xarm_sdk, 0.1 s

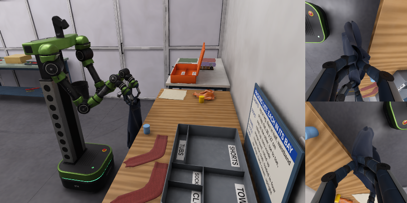R 594 -67 157, 25 9 -96, -85 49 -17, 0, tips 0 -8 146, 12 10 147, -12 6 146. L 596 49 156, 13 -28 -95, 99 -2 15, 0, tips 0 11 144, 12 -7 145, -12 -4 146. Base. Camera 1107 -1450 849, -21 88 -42, 98 21 -5
right.set_servo_cartesian([593.7, -66.5, 156.8, -169.8, 11.6, -117.7])
right.set_gripper_position(0)
right.move_thumb(0.0, -8.2, 145.5)
right.move_index(11.5, 9.9, 146.9)
right.move_middle(-11.5, 6.3, 146.4)
left.set_servo_cartesian([595.8, 49.2, 156.3, 171.3, 15.9, 86.6])
left.set_gripper_position(0)
left.move_thumb(0.0, 10.7, 143.7)
left.move_index(11.5, -6.9, 145.1)
left.move_middle(-11.5, -4.3, 146.1)
base.move(0.0, 0.0, 0.0)

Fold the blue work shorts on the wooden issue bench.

right.set_servo_cartesian([601.0, -66.8, 110.1, -172.2, 10.8, -117.2])
right.move_thumb(0.0, 17.8, 130.4)
right.move_index(11.5, -10.6, 137.2)
right.move_middle(-11.5, -14.1, 135.6)
left.set_servo_cartesian([603.2, 49.5, 110.0, 172.6, 14.5, 87.4])
left.move_thumb(0.0, -10.4, 132.4)
left.move_index(11.5, 8.8, 137.7)
left.move_middle(-11.5, 14.1, 136.1)
base.move(0.1, -0.2, 0.0)
